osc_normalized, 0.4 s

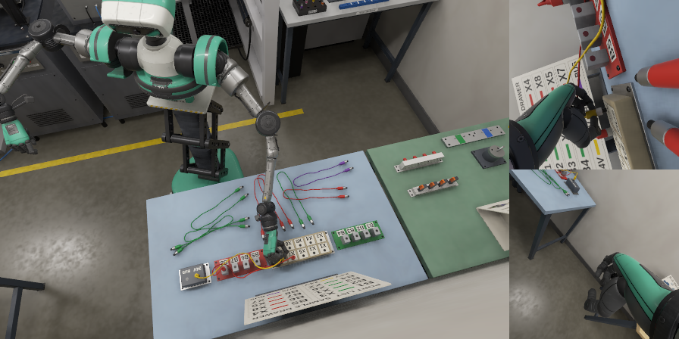R 383 -507 1080, 7 -6 -100, 77 64 1, 14, tips 17 26 106, 17 67 108, 6 43 74, -10 40 66, -21 39 59. L 605 589 905, 40 79 -46, -91 42 -7, 2, tips 16 -34 106, 19 -58 109, 7 -45 62, -10 -43 56, -22 -41 51. Base. Camera 801 542 2021, -46 -12 -88, -20 98 -3

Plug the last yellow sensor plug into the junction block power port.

[0.000, 0.000, 0.000, 0.000, 0.000, 0.000, 0.71, 0.000, 0.000, 0.000, 0.000, 0.000, 0.000, 0.000, 0.000, 0.000, 0.000, 0.000, 0.000, 0.000, 0.000, 0.000, 0.000, 0.000, 0.000, 0.000, 0.000, 0.000, 1.00, 0.001, -0.022, -0.016, 0.005, 0.022, -0.014, 0.000, 0.000, 0.000, 0.000, 0.000, 0.000, 0.000, 0.000, 0.000, 0.000, 0.000, 0.000]
